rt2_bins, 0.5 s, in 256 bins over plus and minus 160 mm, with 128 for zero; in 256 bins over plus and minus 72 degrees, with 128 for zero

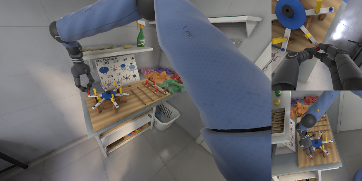R 727 235 157, -10 0 -99, -68 73 7, 0, tips 0 -9 175, 15 13 178, -15 2 175. Base. Head -10 35. Camera 142 -16 516, 81 -14 -58, -17 -99 0

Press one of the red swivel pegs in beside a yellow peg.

0 129 128 131 128 128 128 255 128 116 134 128 143 134 128 133 130 128 128 128 128 128
